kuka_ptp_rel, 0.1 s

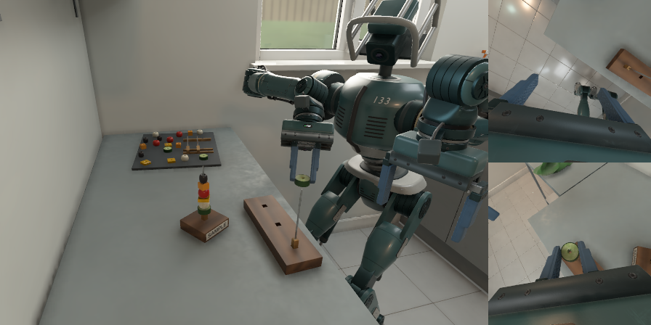R joints 103 5 -87 84 -107 61 44, 533 153 205, 52 48 -71, 68 -73 0, 31. L joints 122 50 -107 70 -74 105 -161, 512 381 232, 0 0 -100, 0 -100 0, 110. Torso joints 275. Base. Camera 989 547 508, -55 -72 -42, -80 59 3

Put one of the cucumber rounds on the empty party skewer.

R: PTP_REL {A1 -0.28, A2 -0.44, A3 -0.17, A4 -0.69, A5 -0.17, A6 -0.31, A7 -0.21}
R: GRIP(29.1)
